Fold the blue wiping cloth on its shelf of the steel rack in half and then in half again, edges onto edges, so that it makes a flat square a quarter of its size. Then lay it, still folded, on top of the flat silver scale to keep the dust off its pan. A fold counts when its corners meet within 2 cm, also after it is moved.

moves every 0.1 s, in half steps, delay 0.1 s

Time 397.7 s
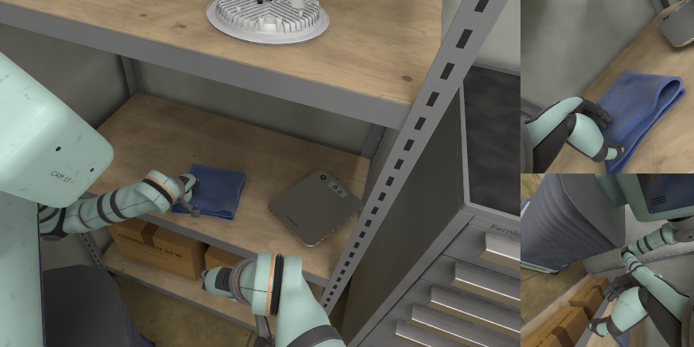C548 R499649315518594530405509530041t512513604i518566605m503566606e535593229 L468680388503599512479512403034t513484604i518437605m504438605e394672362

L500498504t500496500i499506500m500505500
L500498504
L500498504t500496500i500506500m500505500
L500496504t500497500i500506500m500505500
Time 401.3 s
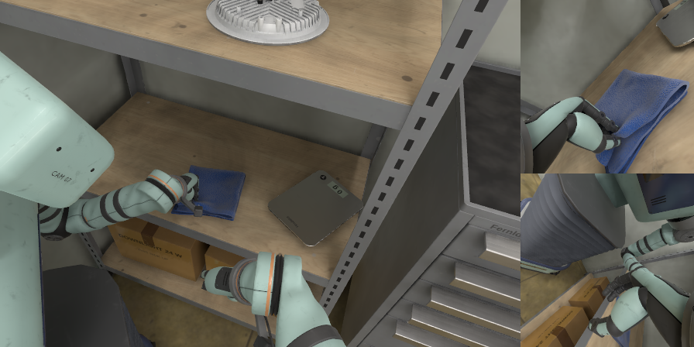C548 R499649315518594530405509530041t512513604i518566605m503566606e535593229 L469681388502599512479512403001t512473605i521461605m503459605e395672362

L498498496t501510499i499481501m500483500
L499498494t501514499i500476500m500481500
L499496494t501515500i499478499m500486500
L497496494t500509500m500489500
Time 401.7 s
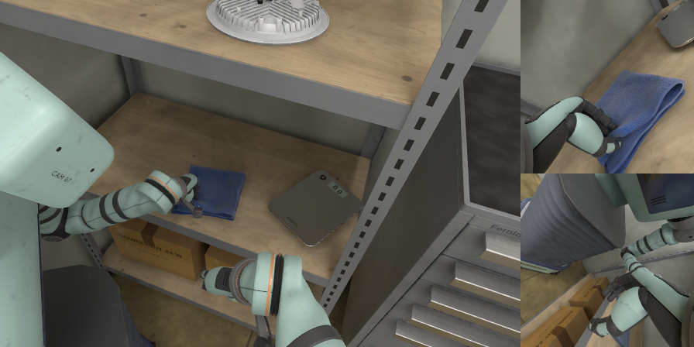C548 R499649315518594530405509530041t512513604i518566605m503566606e535593229 L469681388502599512479512403020t513479605i519447606m503445605e395672362

L497498494t500503500i499495500
L497498494m500497500
L499498494
L499496494
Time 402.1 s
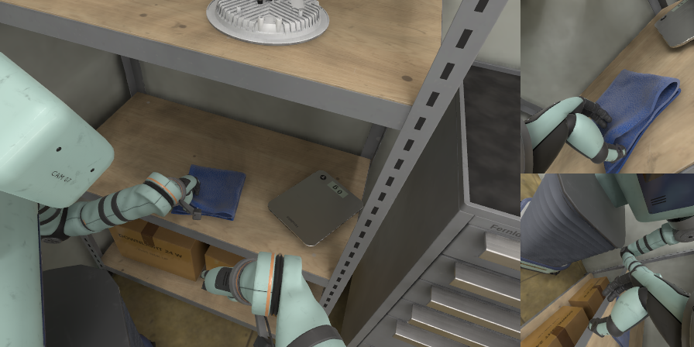C548 R499649315518594530405509530041t512513604i518566605m503566606e535593229 L469680386503599512479512403040t513487604i517434605m503434606e395672360

L497496494
L497498494
L499496494500498500500
L498494496
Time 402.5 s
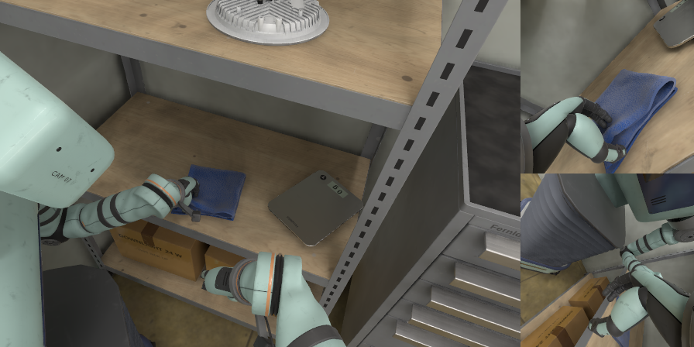C548 R499649315518594530405509530041t512513604i518566605m503566606e535593229 L468680385502599512479512403040t513487604i517434606m503434606e395673359

L498486498
L502476502500502500500
L511468511500504500500
L518464520500506500500
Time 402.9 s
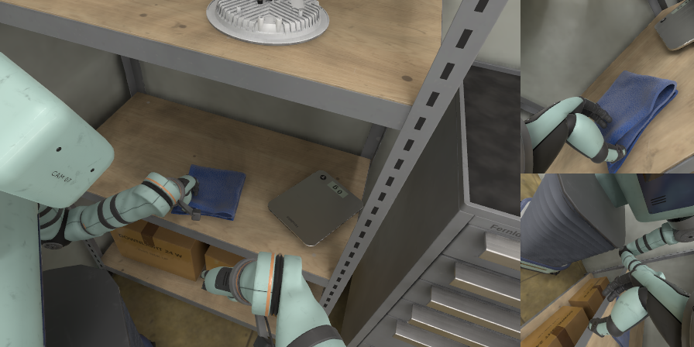C548 R499649315518594530405509530041t512513604i518566605m503566606e535593229 L469678385502599511479512403040t513487604i517434606m503434606e397673358

L518470518498506500500e535498515
L513478513498506500500e527498515
L507486509e515498509
hold
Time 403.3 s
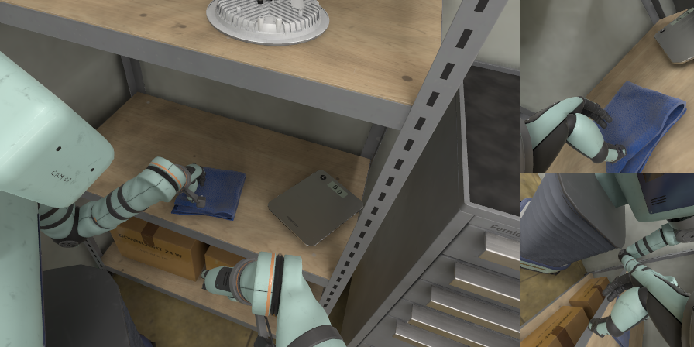C548 R499649315518594530405509530041t512513604i518566605m503566606e535593229 L472672389503599510475510404040t513487604i517434606m503435606e404673359

hold
hold
L490502503494498501500
L481508506488496503500
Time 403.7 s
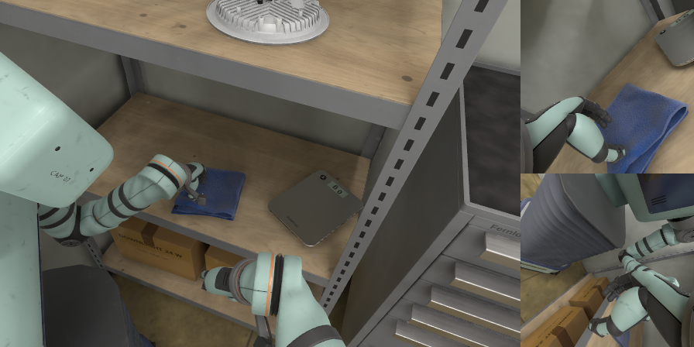C548 R499649315518594530405509530041t512513604i518566605m503566606e535593229 L472672389503600509475510404040t513487604i517434606m503435606e404673360

L475516510484494504500
L471522511482494504500
L477520506486496503500
L488518499494498501500
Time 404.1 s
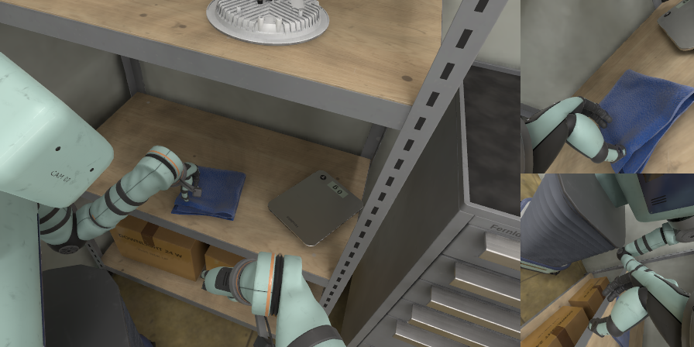C548 R499649315518594530405509530041t512513604i518566605m503566606e535593229 L467676391500600497478497402040t513487604i517434606m503435606e403674355

L493512493
L495506485
L496502480
L494498477
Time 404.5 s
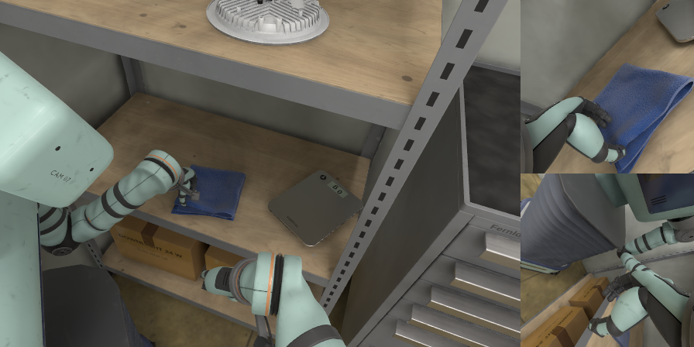C548 R499649315518594530405509530041t512513604i518566605m503566606e535593229 L466679389499600495479495402040t513487604i517434606m503435606e400674354

L494496477
L494496477e501502488
L494496477e499502490
L494498475e499500488
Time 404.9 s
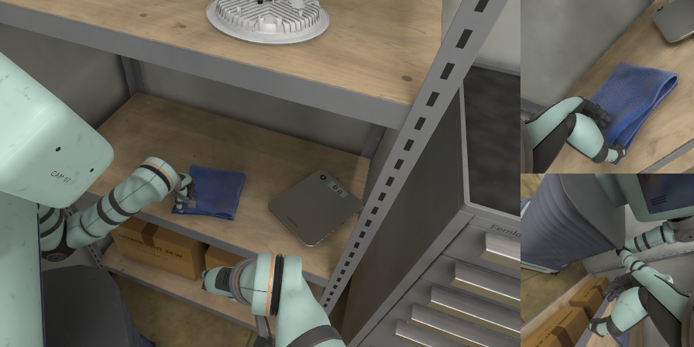C548 R499649315518594530405509530041t512513604i518566605m503566606e535593229 L465679384499600496479495402040t513487604i517434606m503435606e399674351

L494498475e499500486
L494496477e502500484
L494488479e510502479
L495478485e518502480
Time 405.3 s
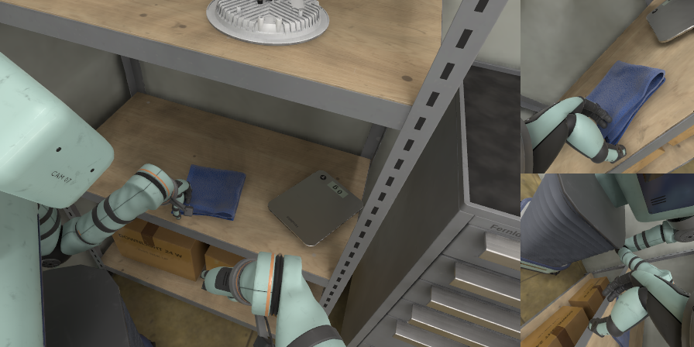C548 R499649315518594530405509530041t512513604i518566605m503566606e535593229 L464679379499600495479495402040t513487604i517434606m503435606e398675347

L504474498502500500500e525500492
L513474513506502499500e529500511
L521478530510506499500e527500533
L526480539512506497500e523498550
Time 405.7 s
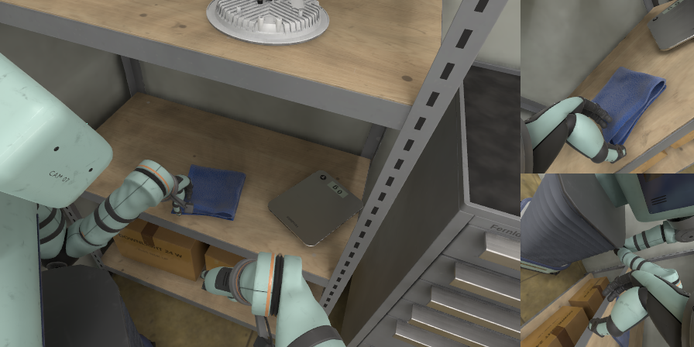C548 R499649314518594530405509530041t512513604i518566605m503566606e535593229 L466674380499600499478499403040t513487604i517434606m503435606e402675346

L523484534510506497500
L516488526506504497500
L507492513
hold
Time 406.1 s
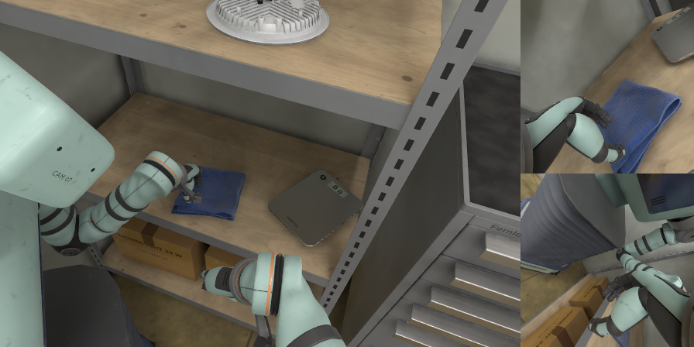C548 R499649315518594530405509530041t512513604i518566605m503566606e535593229 L470671387501600505474505403040t513487604i517434606m503435606e405674354

L498496500502500500500
hold
hold
L502496498500504500500
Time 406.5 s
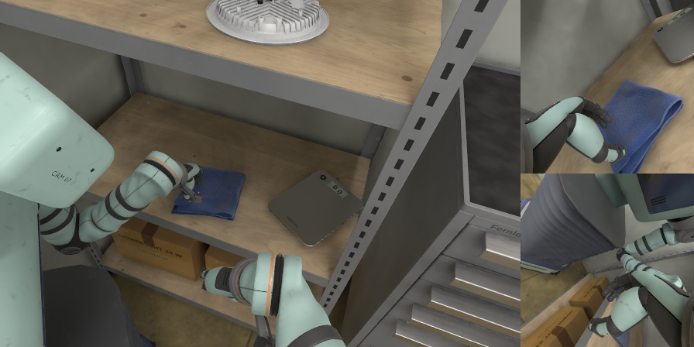C548 R499649315518594530405509530041t512513604i518566605m503566606e535593229 L470671387501600505474506404040t513487604i517434606m503435606e405674355

L506494501498512502500
L510492503498520504500
L516490504498526504500
L518490506495530506500e508492539
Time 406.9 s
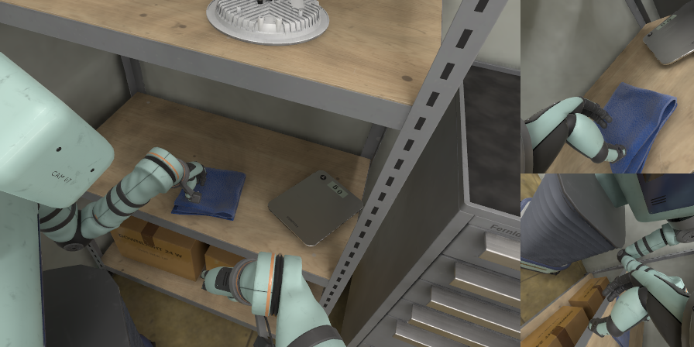C548 R499649315518594530405509530041t512513604i518566605m503566606e535593229 L472670388500600504464504407040t513487604i517434606m503435606e406674357

L518490506495534506500e508490541
L520488506495534506500e511488537
L520488504495534506500
L518490504497534506500
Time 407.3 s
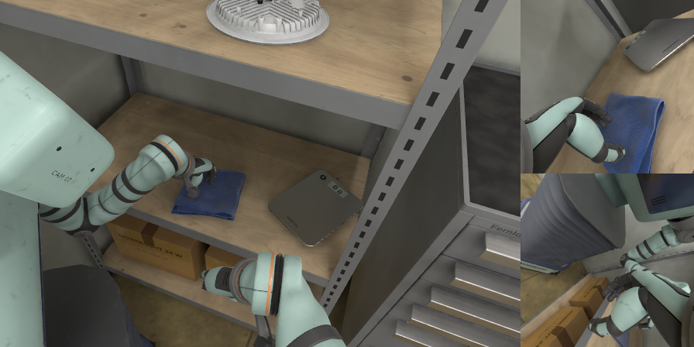C548 R499649315518594530405509530041t512513604i518566605m503566606e535593229 L477669389496600501441498419040t513487604i517434606m503435606e408672365

L518492504497534506500
L520492506495534506500
L520494506495534506500
L520496504495534506500
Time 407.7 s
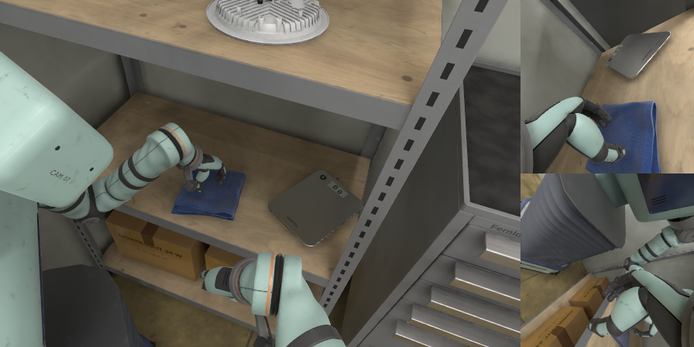C548 R499649315518594530405509530041t512513604i518566605m503566606e535593229 L481668390491600500422493438040t513487604i517434606m503435606e410669372

L520496504495532506500
L520496504495532506500
L520496504496534504500
L520496504496534504500
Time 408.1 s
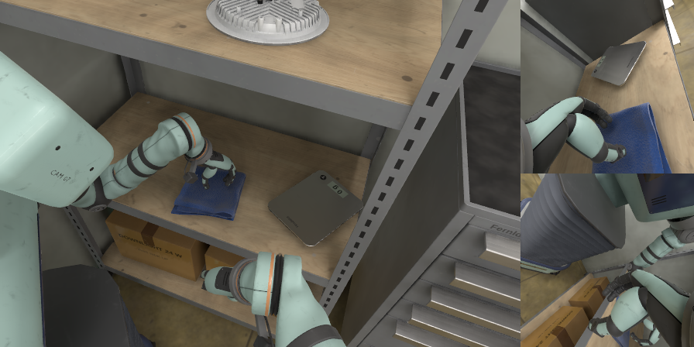C548 R499649315518594530405509530041t512513604i518566605m503566606e535593229 L486668391486599500409487460040t513487604i517434606m503435606e412666379

L518496504497534506500
L518496504497534506500
L520496504495534506500
L522498506495532506500
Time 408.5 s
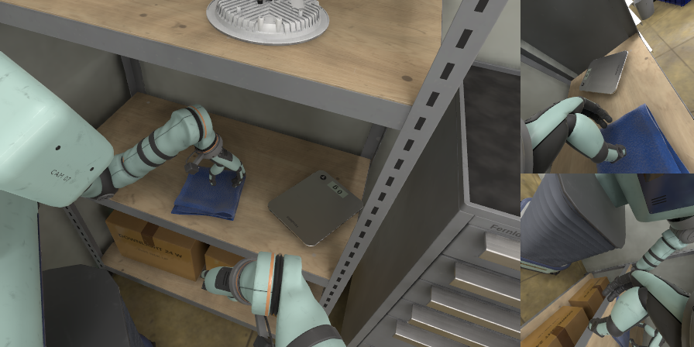C548 R499649315518594530405509530041t512513604i518566605m503566606e535593229 L490668392482598502403482485040t513487604i517434606m503435606e415662385

L524502504495532506500
L526508504497532506500
L528512505498530504500
L522510504498522502500
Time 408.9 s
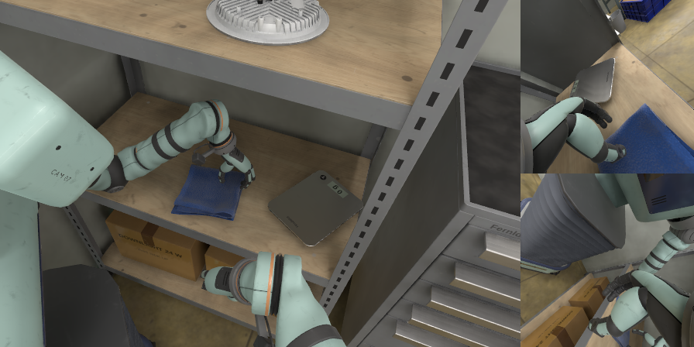C548 R499649315518594530405509530041t512513604i518566605m503566606e535593229 L496670394477597504403477510040t513487604i517434606m503435606e421659388

L512506503498514502500e521500494
L504502500
L500498498
hold
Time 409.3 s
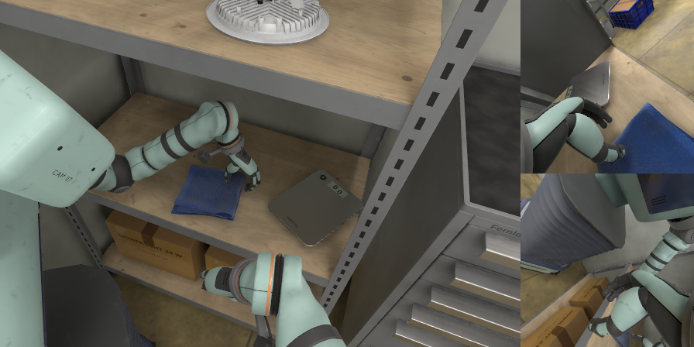C548 R499649315518594530405509530041t512513604i518566605m503566606e535593229 L498671395477597504405476519040t513487604i517434606m503435606e425658388

hold
L498508500
L498520500
L500530498
L500536498502500500500
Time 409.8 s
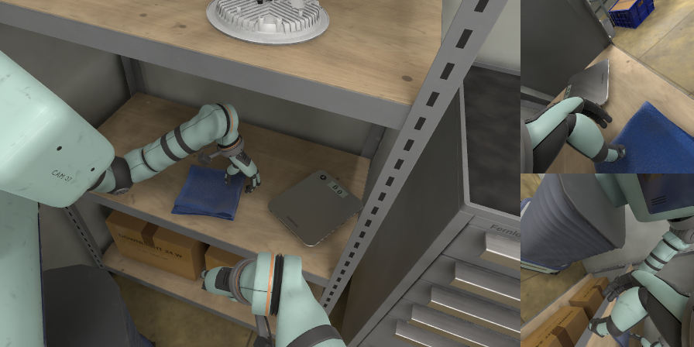C548 R499649315518594530405509530041t512513604i518566605m503566606e535593229 L498674395477597504405476519040t513487604i517434606m503435606e424659386

L500536498
L498532498e500514480
L498522498
L498510498
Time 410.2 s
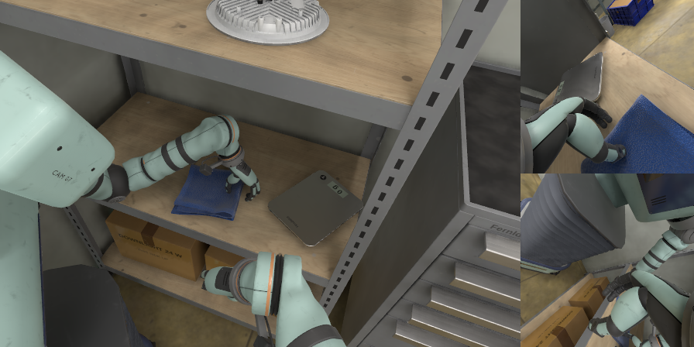C548 R499649315518594530405509530041t512513604i518566605m503566606e535593229 L499682395476597505405476519040t513487604i517434606m503435606e423662382

L498504500
hold
hold
L496504500t500497500i500502500m500503500
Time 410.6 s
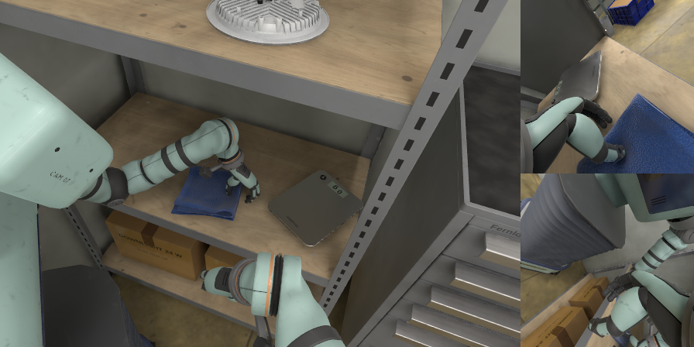C548 R499649314518594530405509530041t512513604i518566605m503566606e535593229 L499684394477597505405477519040t512488604i517436605m503435605e422663381

L492504499t500494500i500505500m500505500
L490504501m500505500
L490504501m500505500
L492502501t501495500i500505500m500505500
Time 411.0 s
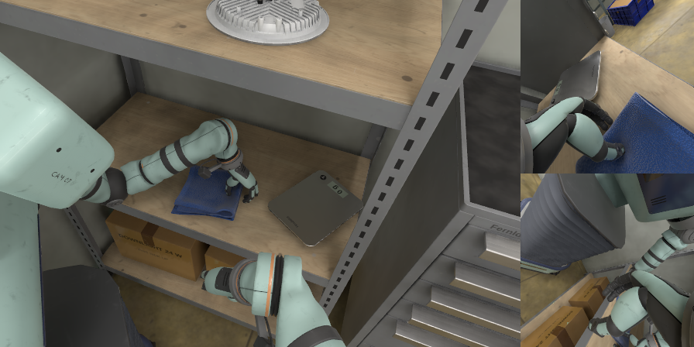C548 R499649315518594530405509530041t512513604i518566605m503566606e535593229 L498684394477597505405477519032t512484605i517439605m503440605e422663381

L492502501t501495500m500505500
L492502503i500504500m500505500
L490500501t501495500i500504500m500506500
L490500501t500495500i500504500m500506500
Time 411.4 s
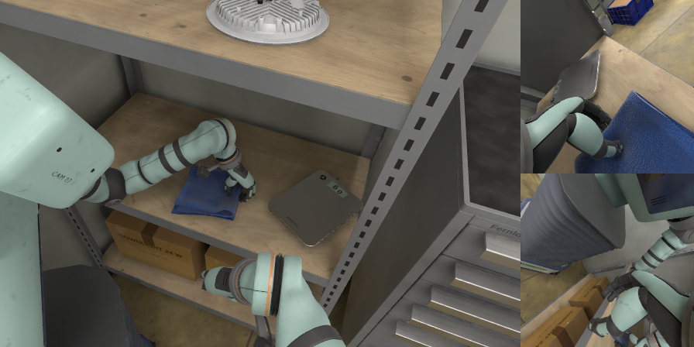C548 R499649315518594530405509530041t512513604i518566605m503566606e535593229 L497684395477597505405476519023t512480605i517444605m503445606e421663382

L492500501t500496500i500504500m500506500
L492500501t500496500i500504500m500506499
L492500501t500496500i500505500m500506499
L492500501t500496500i500505500m500506500
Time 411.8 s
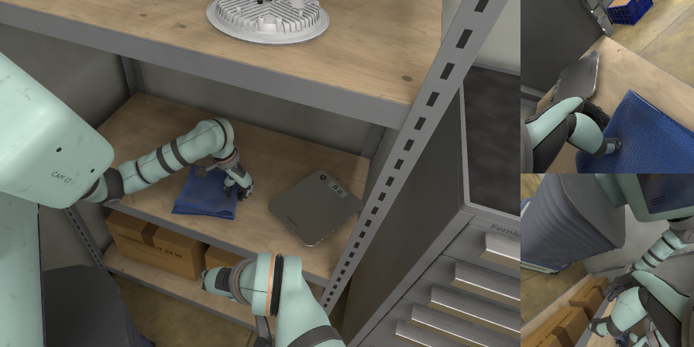C548 R499649315518594530405509530041t512513604i518566605m503566606e535593229 L496684395476597505405476519013t512475604i517448605m503452605e420663382

L492502501t500495500i500505500m500505500
L492502501t500494500i500506500m500506500
L492502501t501499500i500507500m501507499
L492502501i500508499m501507499
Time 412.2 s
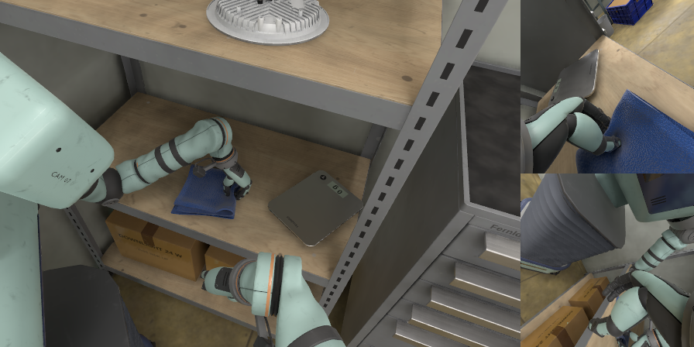C548 R499649314518594530405509530041t512513604i518566605m503566606e535593229 L495684395477597505405476519008t512475605i517452606m503455607e419664382

Li500509498m501503498
L496498500t501489498i500506498m500504498
L498492500t502480494i499509496m500506496
L500482500t503473491i498513494m500509496
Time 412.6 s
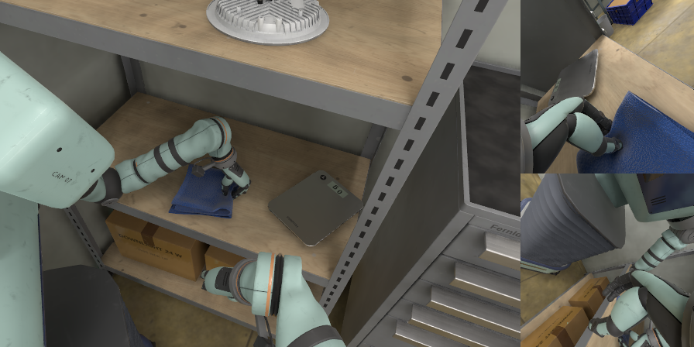C548 R499649315518594530405509530041t512513604i518566605m503566606e535593229 L494684395476597505405476519007t512477606i518457606m503458606e418664382

L502474498t503472490i498515493m501509495
L506472497t503473490i497514493
L510472497t502471489i495513494m502510495e522490504
L510478497
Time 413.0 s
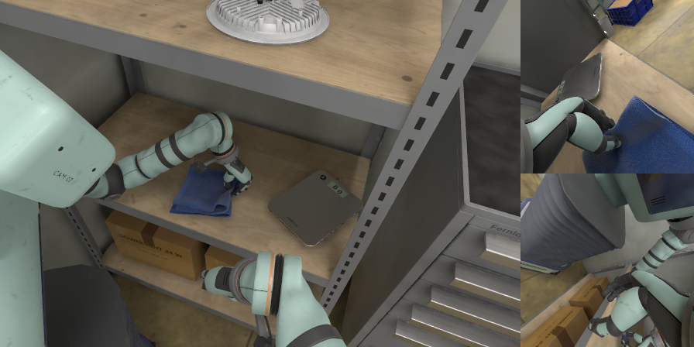C548 R499649315518594530405509530041t512513604i518566605m503566606e535593229 L495679395476597505405476519004t513475605i520459605m504459606e420662384

L506486497i497515493
L502492498
hold
L500496498
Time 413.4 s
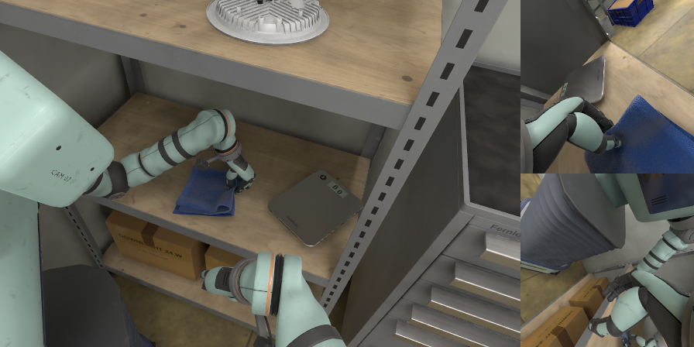C548 R499649315518594530405509530041t512513604i518566605m503566606e535593229 L497677395476597505405476519004t513475606i518458605m507459606e422661385

hold
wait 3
L506492499500504500500
L516486498502506498500
L533478495503510494500
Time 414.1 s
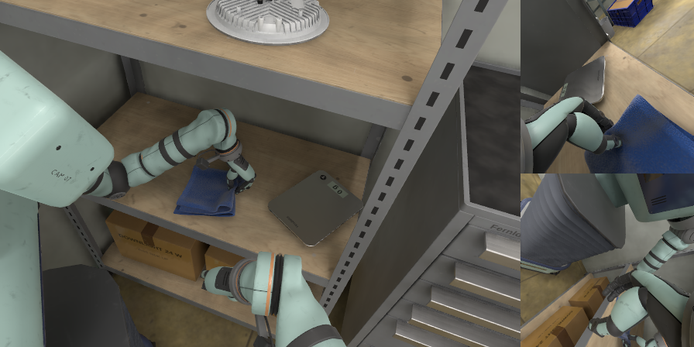C548 R499649315518594530405509530041t512513604i518566605m503566606e535593229 L498676395477597505405476520004t513475606i518458605m507459606e423660385

L549472495505514492500
L561470496507516493500
L568470498507516491500e565478494
L572474499505516490500e565478488
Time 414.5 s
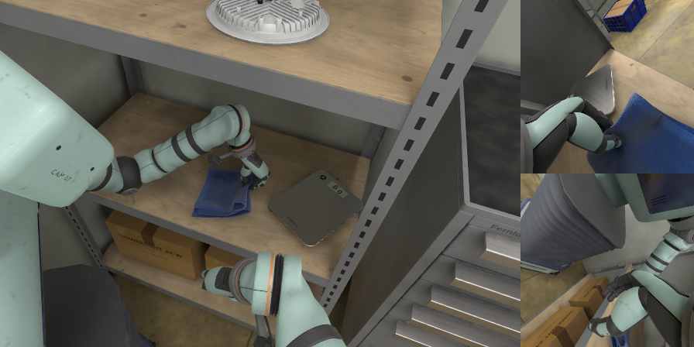C548 R499649315518594530405509530041t512513604i518566605m503566606e535593229 L508672394482598511406479528003t514475606i518458605m507459606e432657386

L574480499505516490500
L577486497507518489500
L577490497509518489500
L577494495507518489500
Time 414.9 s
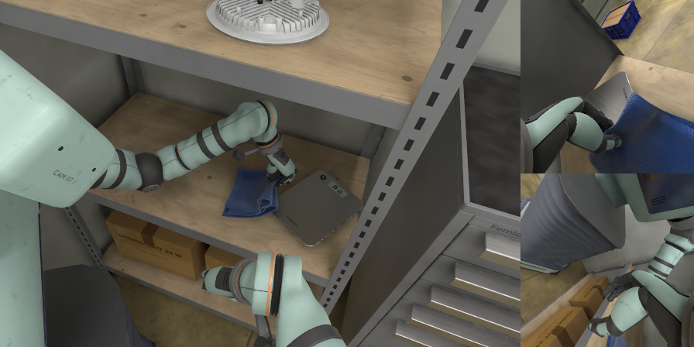C548 R499649315518594530405509530041t512513604i518566605m503566606e535593229 L525668395490598516409484539003t514475606i518458605m507459607e445651384

L577498491507518489500
L574502485507518489500
L573504477507518489500
L567506472507516489500
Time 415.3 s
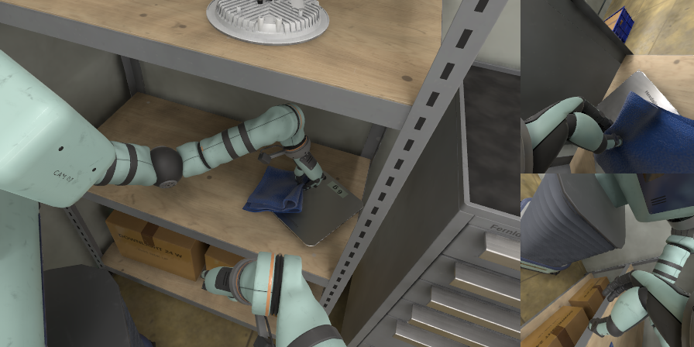C548 R499649315518594530405509530041t512513604i518566605m503566606e535593229 L543668393499598522415488551003t514474605i518458606m507459607e457643381

L561508468507512491500
L551510469505508494500
L543512470502504496500
L535510471500502496500
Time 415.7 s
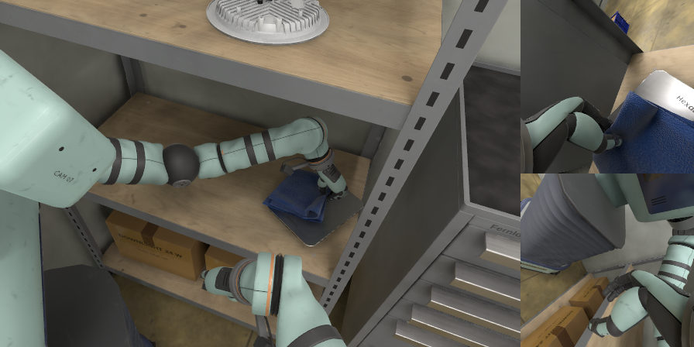C548 R499649315518594530405509530041t512513604i518566605m503566606e535593229 L557671387507596526420490559003t515474605i518458606m507459607e467636376

L531508473
L522506480
L511502487
L503498494
